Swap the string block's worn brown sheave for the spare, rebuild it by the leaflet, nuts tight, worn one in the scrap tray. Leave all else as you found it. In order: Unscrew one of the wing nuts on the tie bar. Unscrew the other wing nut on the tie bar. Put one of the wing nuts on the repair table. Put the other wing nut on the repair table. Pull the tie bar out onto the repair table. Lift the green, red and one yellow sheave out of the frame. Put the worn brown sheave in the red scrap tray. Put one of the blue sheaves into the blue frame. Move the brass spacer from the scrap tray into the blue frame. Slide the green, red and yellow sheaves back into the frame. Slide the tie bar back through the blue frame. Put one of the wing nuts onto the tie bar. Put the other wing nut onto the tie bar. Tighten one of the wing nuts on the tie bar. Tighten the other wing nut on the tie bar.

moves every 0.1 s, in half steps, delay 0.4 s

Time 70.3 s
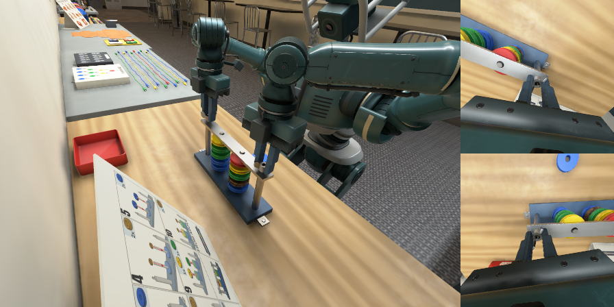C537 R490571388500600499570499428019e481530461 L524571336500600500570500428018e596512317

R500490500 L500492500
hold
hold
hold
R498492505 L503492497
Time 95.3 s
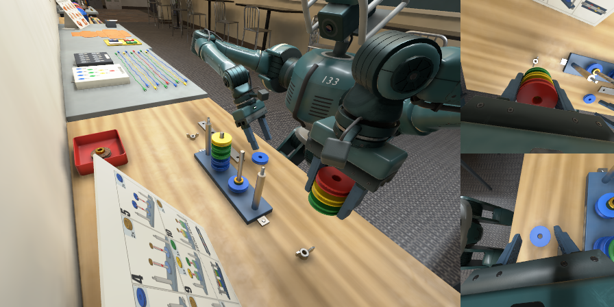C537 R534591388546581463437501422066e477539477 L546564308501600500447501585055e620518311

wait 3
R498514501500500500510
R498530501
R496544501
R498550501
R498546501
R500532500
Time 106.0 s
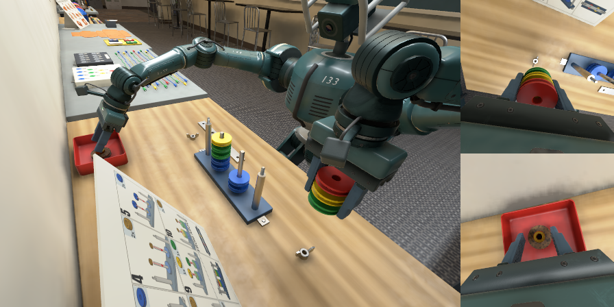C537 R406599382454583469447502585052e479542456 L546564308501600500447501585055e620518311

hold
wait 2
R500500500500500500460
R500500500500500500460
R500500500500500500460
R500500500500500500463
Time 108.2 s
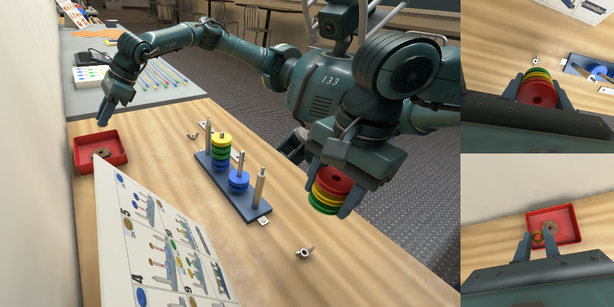C537 R419574377453583469447502585025e483528458 L546564308501600500447501585055e620518311

R612492467
R612490467
R612490467
R613492466e539466466
R613492466e541468461
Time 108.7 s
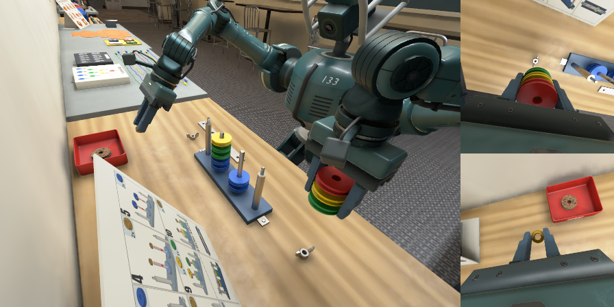C537 R449571369453583469447502585025e489516459 L545564308501600500447501585055e620518311

R610490468e543472461
R610490468e544474458
R613492466498500501500
R611490465
R606492469
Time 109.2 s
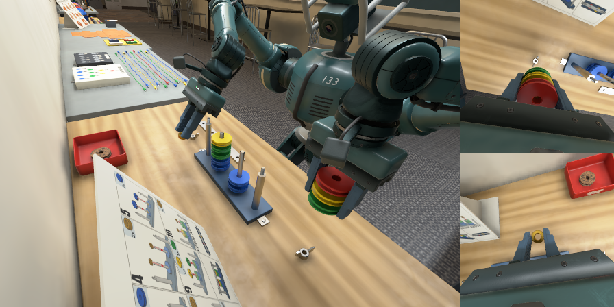C537 R479569360453583469447502585025e498507451 L546564308501600500447501585055e620518311

R585492475
R560496482
R531498491
hold
hold
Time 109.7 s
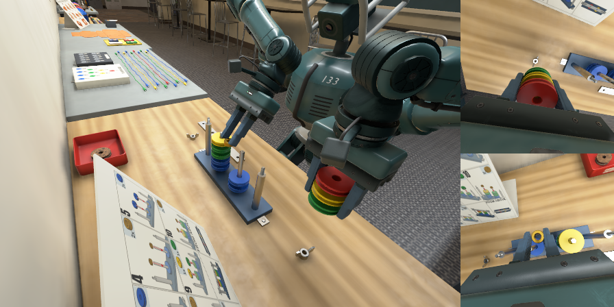C537 R507567352453583469447502585025e511501439 L546564308501600500447501585055e620518311

hold
hold
hold
hold
R500510500
R500522500502500499500
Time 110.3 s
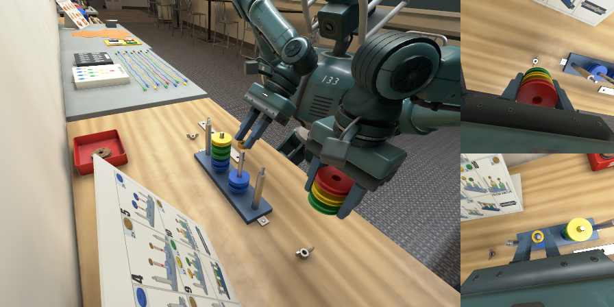C537 R513566351453583469447502585025e515501436 L546564308501600500447501585055e620518311

R500530500
R500532500
R502548499
R500564500
R500572500500498500500e502518478
R501568502
R500552500
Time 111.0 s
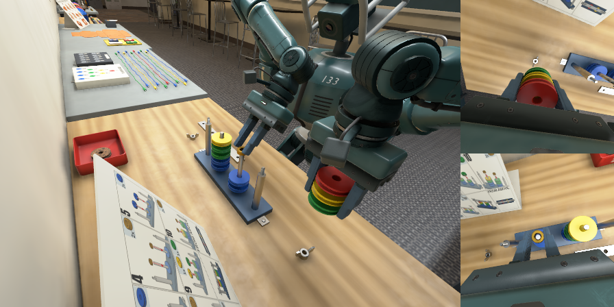C537 R513572350453583470447501585025e514503434 L546564308501600500447501585055e620518311

R500534500
R501516502
hold
hold
R500500500500500500531
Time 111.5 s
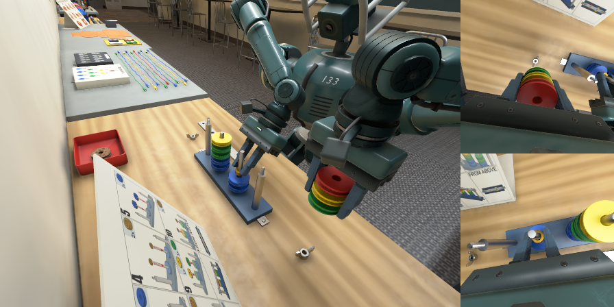C537 R513588350454583469447501585025e514507429 L546564308501600500447501585055e620518311

R500498500
hold
R500494500 L499498503
R501486504500498500500 L492498512
R506478511501494497500 L483498523
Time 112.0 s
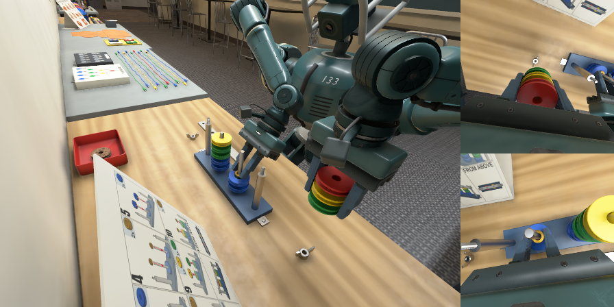C537 R513590351454583469447502585030e514508428 L545564308501600500447501585055e620518311

R520486531504482494500 L472498538
R534498556509468490500 L460498553
R545508579512454487500 L453498562
R552510594516446486500 L450498568e448472521
R553512602519440487500 L447498571e446470527
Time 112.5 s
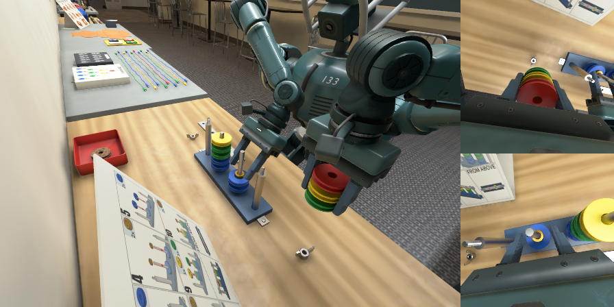C537 R514587351455583468445502583056e513507430 L544564311501600500447501585055e618517311

R544512607521438488500 L449496570
R522514611526432488500 L449498570
R494514611529426491500 L447498569
R464514603530426493500 L447498569
R440512591528430496500 L450498568
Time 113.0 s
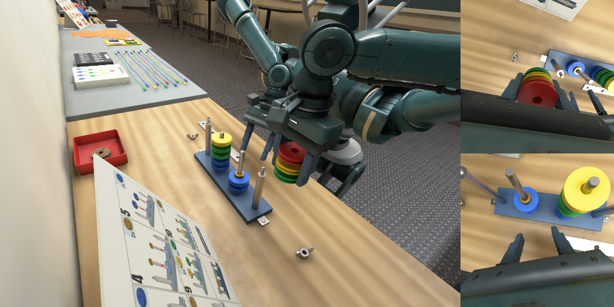C537 R525588372477590464416501554056e502504448 L532564327501600500447501585055e606511316

R419512579527434498500 L457504561e451488533
R408512568526438501500 L463508550501500502500e459490528
R407510560523444504500 L479518529
R415508553520450508500 L493524511
R440514539513466506500 L500518500
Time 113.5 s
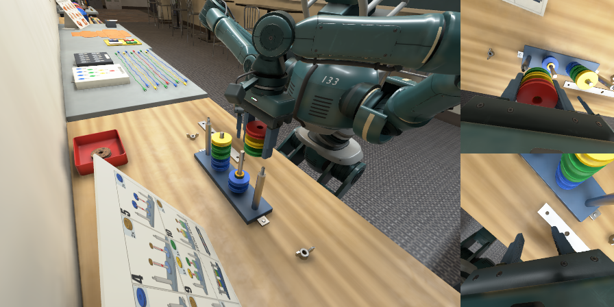C537 R521591398502598479400500494056e486516473 L519564345501600500447501585055e590507323

R465518521508482504500
R485514510505492502500
R494504502
hold
hold
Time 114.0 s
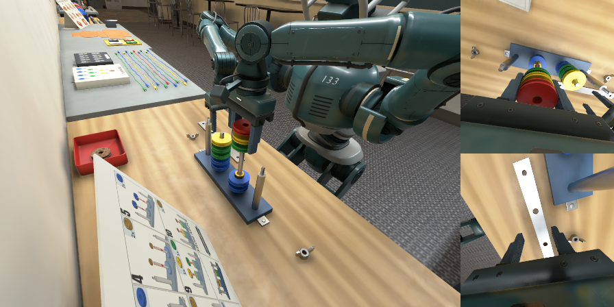C537 R500594413503600497413502450056e482525487 L514568352501600500447500585055e584507327

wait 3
L500512500
L500524500
L500530500
L498528501
L500530500
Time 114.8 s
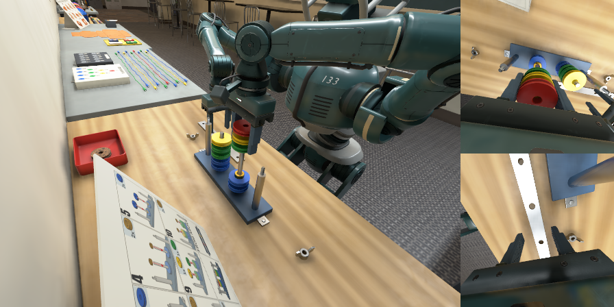C537 R498596414502600500415502447056e482526486 L514568352501600500447500585055e584507327

L500534500
L500536500
L500530500
L500518500
hold
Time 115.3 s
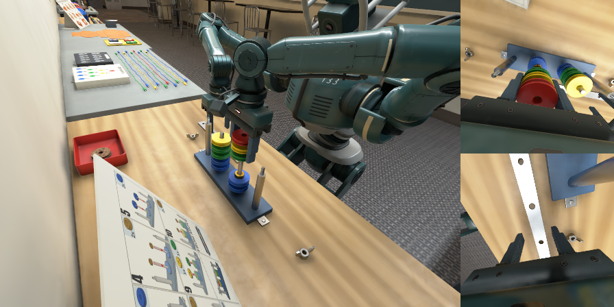C537 R498596414502600500415502447056e482526486 L513575352501600500447500585055e582509325

hold
hold
R500512500 L500514500
R500526500e499504496 L500530500
R503540501 L500540500e493510498
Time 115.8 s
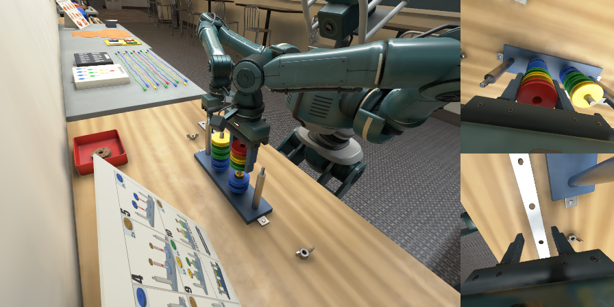C537 R498596414502600500415502447056e482526486 L513582352501600500447500585055e581511324

R503544501 L500534500e493508498
R503540501 L500520500e496504500
R500530500
R500516500
hold
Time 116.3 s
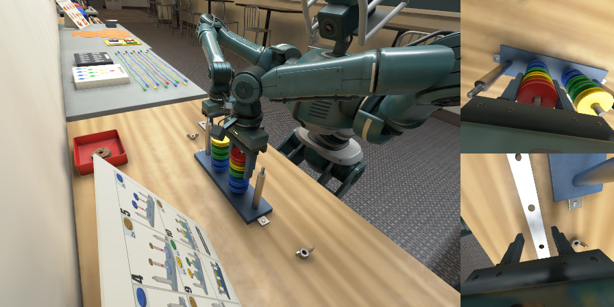C537 R498602414502600500415502447056e482527485 L513588352501600500447500585055e580513324

hold
hold
R500500500500500500460 L500500500500500500518
R500500500500500500460
R500500500500500500460
R500500500500500500460
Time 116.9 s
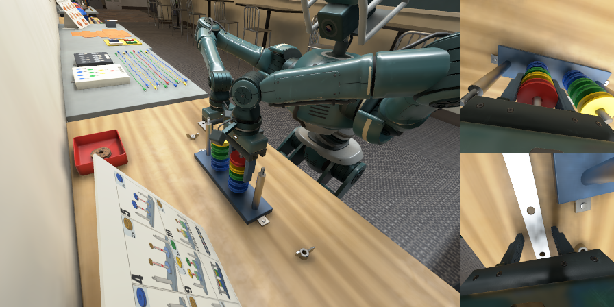C537 R498607414502600500415502447056e480530484 L513590352501600500447500585055e579514324

R500500500500500500465
hold
L500490500500502500500
L500470500500506500500
R500490500 L500442500500524500500
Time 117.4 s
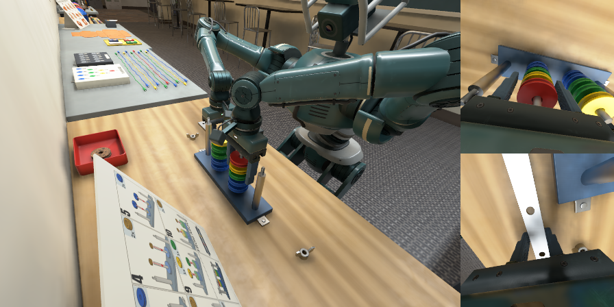C537 R498607414502600500415502447032e480530484 L513590352501600500447500585073e579514324

R500472500 L500416500500556500500
R499444498 L503402497500578500500
R499418498 L507404491500586500500
R502402489 L516418479500590500500e522494492
R510400475 L527436464500592500500e532502482
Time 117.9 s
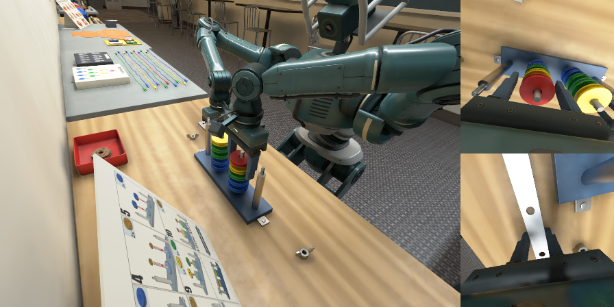C537 R498607414503600500415502447032e481530484 L513584352501600500453500588073e581512324

R519412453 L542458446500592500500e546514468
R525436431 L554480429500590500500e557526458
R532454413 L562494419499590498500
R535464404498500501500e522470404 L566498414499590498500
R537470403 L568502413500590500500
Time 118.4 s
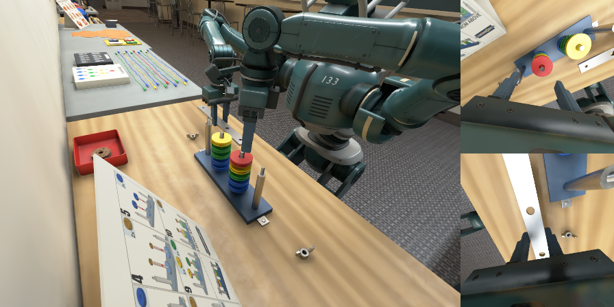C537 R499586412503600499415502447032e484522485 L517561348500600500528500596073e587511322

R537472403 L567504415500590500500
R537472403 L562510421499590498500
R533472406 L553522431499590498500e553536482
R530476420 L543538443499590498500e546536485
R525482440 L535554455500592500500e537540486
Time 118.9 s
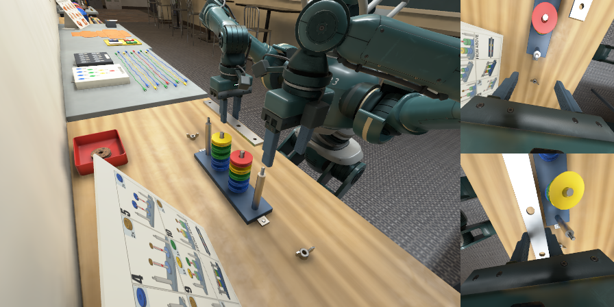C537 R507573390503600500415502447032e489514463 L533558327500600500589500545073e604520310

R514488463 L523574470499592498500e529544487
R505496485 L513590484499592498500e522540490
L506598493500590500500
L501602497500588500500
L502592499500574500500
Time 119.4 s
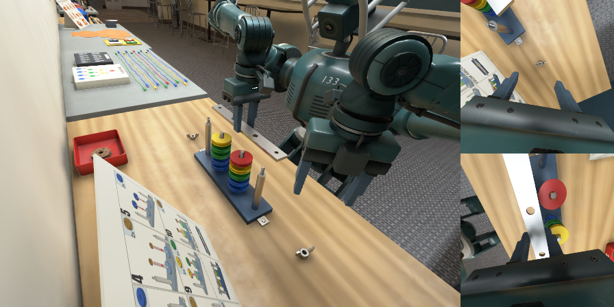C537 R516567369503600500415502447032e498513442 L546566310500600500594500466073e618531305

L500572500500550500500
R500498500 L500542500500526500500
L500518500
hold
hold
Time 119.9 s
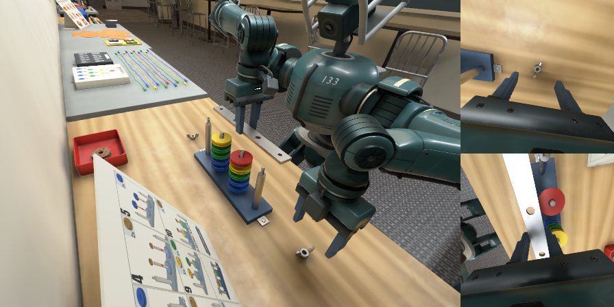C537 R516566367503600499415502447032e499513440 L547591308501600500543500410073e622541303

hold
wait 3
R484498491501500502500
R468498482
R457502477499500503500
R459506477
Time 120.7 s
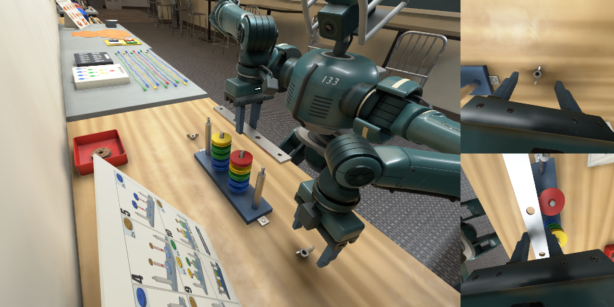C537 R516566367503600499415502447032e499513440 L547596308501600500533500405073e622543302

R475514484
R489522493
R497524499
R500522500
R500522500
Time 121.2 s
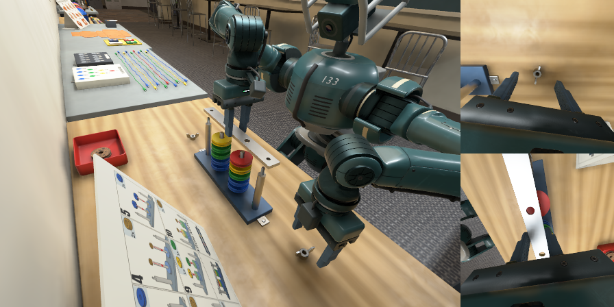C537 R509567362502600499415501447032e499515437 L547596308501600500533500405073e622543302

R501520502e498502501
Re501498502
R500502500
hold
R500500500
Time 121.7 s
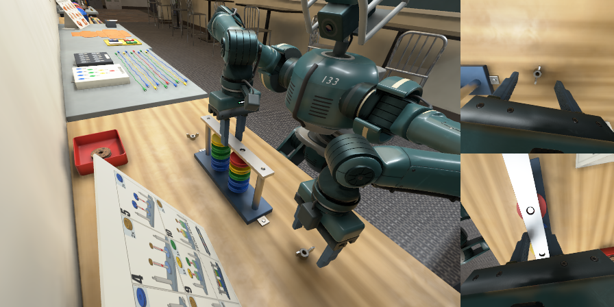C537 R507573361501600499415501447032e498518436 L547596308501600500533500405073e622543302

R500500500500500500521
hold
hold
R500498500
R500494500
R500480500
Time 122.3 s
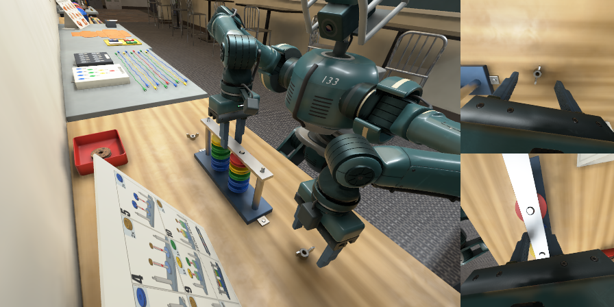C537 R507575361501600499415501447032e498518436 L547596308501600500533500405073e622544302

R501468502500496500500
R493466511500488500500
R484472525500480500500
R469484548500472500500
R456494570502466499500
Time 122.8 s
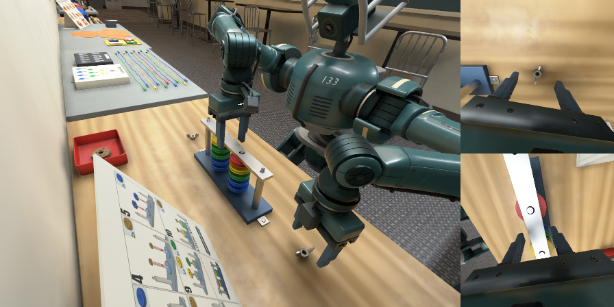C537 R507573362502600499415501447053e498517437 L547596308501600500533500405073e622544302

R447498586502462499500
R442500592502458499500e461506589
R444500591502458499500e467508589
R444500591502458499500e473514589
R442500592502458499500
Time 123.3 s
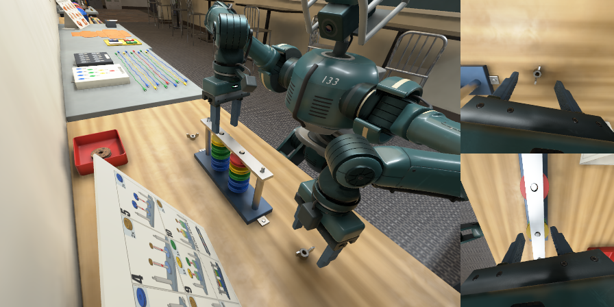C537 R501567371501600499428500431053e493516446 L547596308501600500533500405073e622544302

R442502590502458499500
R444510589500454500500
R447526586500450500500
R459556567503448501500
R474582539503450501500e489540540
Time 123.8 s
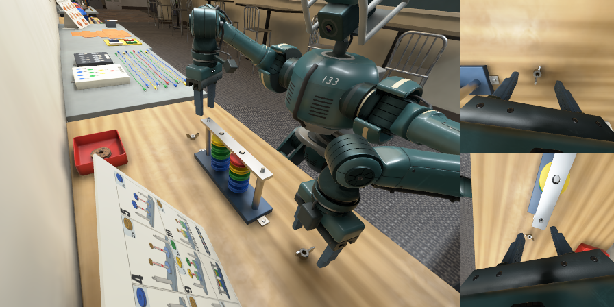C537 R486567395502600499459500409053e485520470 L547596308501600500533500405073e622544302

R488600519502452499500e489540521
R496598508500458500500
R501580502500472500500
R502554499500484500500
R502528499
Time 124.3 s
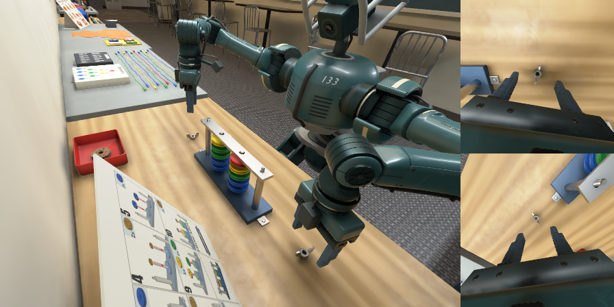C537 R474578414501600500502500400053e481530488 L547596308501600500533500405073e622543302

hold
hold
hold
hold
hold
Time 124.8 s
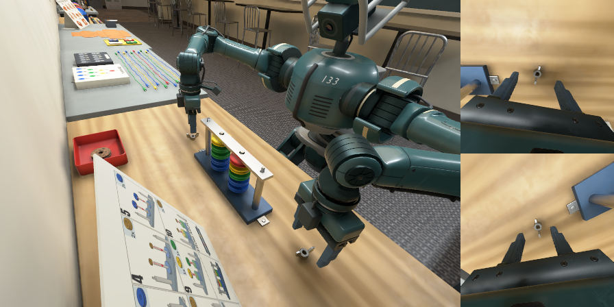C537 R474596415501600500525500403053e479537489 L547596308501600500533500405073e622543302

hold
R501522497500500500497 L501522502500502500477
R501544497 L501544502
R501554497 L502554499500502500500
R501546497 L502544499
R502526499 L500526500
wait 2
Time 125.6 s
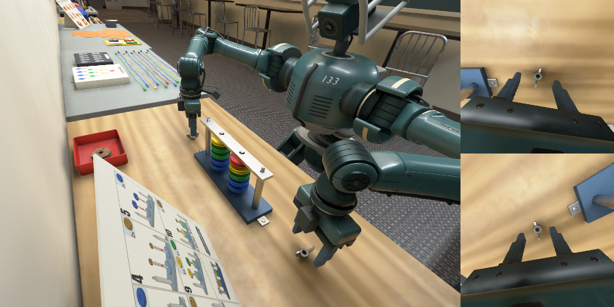C537 R474600414501600500524500403050e478539489 L548601308501600500532500405059e622545302

R498500501
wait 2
R500500500500500500460 L502500499500500500460
R500500500500500500460 L502500499500500500460
R500500500500500500460 L500500500500500500460
R500500500500500500465 L500500500500500500461
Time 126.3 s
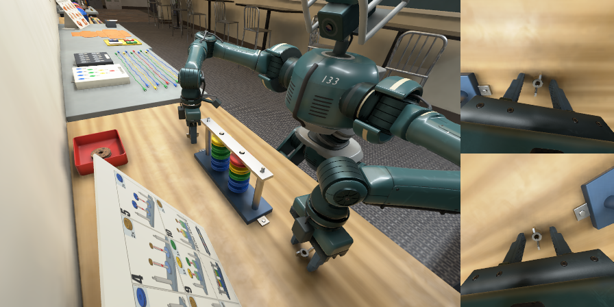C537 R474606414501600500524500403050e478542488 L547607308501600500531500405050e622547302

hold
L500500500
hold
hold
R500498500 L500496500
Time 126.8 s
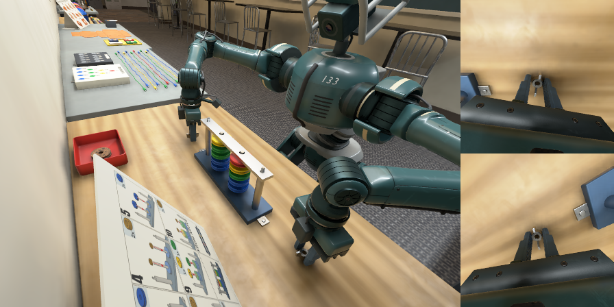C537 R474606414501600500524500403020e478542488 L548607308501600500531500405021e622547302

R500482500 L500480500500498500500
R500460500500496500500 L500456500500492500500
R500430500500488500500e508468504 L500426500500476500500e500472504
R500408500500480500500e510458503 L500402500500462500500e498464507
R499394498500474500500e511458500 L498388501500452500500e494462507
R501392497500474500500e511460494 L497388503500450500500e488462507
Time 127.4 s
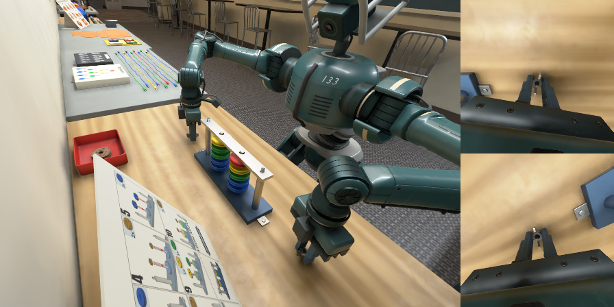C537 R474605414501600500524500403019e478542488 L548605308501600500532500405019e622546302

R504394492500472500500e510460488 L488390513500444500500e476456509
R509398484500470500500e510460475 L476398528500438500500e464450511
R524416461502468499500e508462452 L457422550499436498500
R538436437502466499500e509466433 L442446567499438498500
R550464417500466500500e508474418 L429472580500440500500
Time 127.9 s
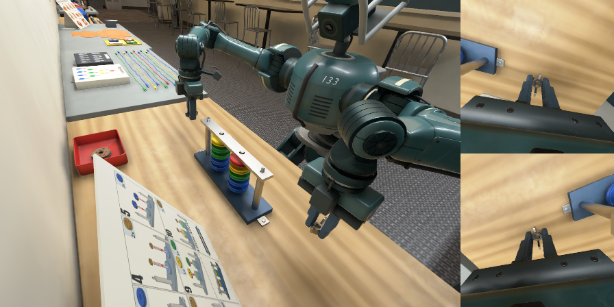C537 R474582414500600500541499409019e480532488 L547581308500600500561500421019e621538303

R555488413500470500500e510484417 L428492582501446502500
R552500421500476500500e510490424 L435500578501454502500
R540506436498480501500e509496439 L445506563500460500500
R526516461497484499500 L465518539500468500500
R512528481499488498500 L484530519500476500500
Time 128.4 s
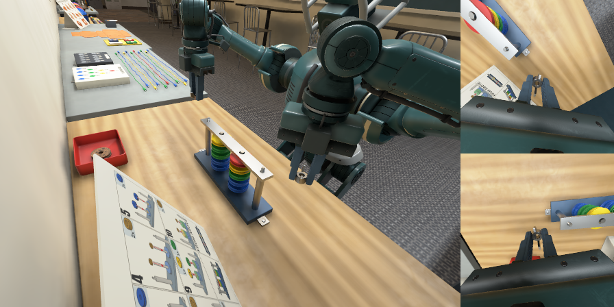C537 R482562402501600500566500425019e483523475 L536562322501600500594499466019e607525308

R502522495500494500500 L496524506501488502500
hold
R501500502
L502500499500500500500
R500500500
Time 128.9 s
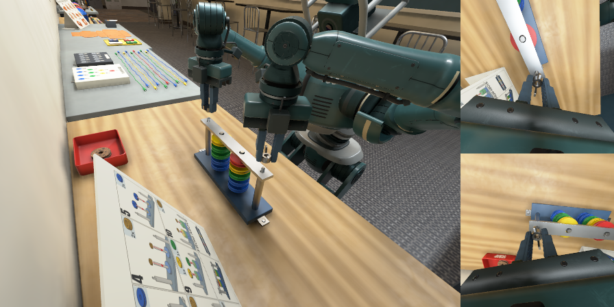C537 R491565388501600500578499438019e484523461 L524565335501600500600499499019e594521312

hold
hold
R497512499499498498500 L499512498501500502500
R496524500497498499500 L499524498
R496528500 L499528498501500502500
R498520501499502498500 L498522501501502502500
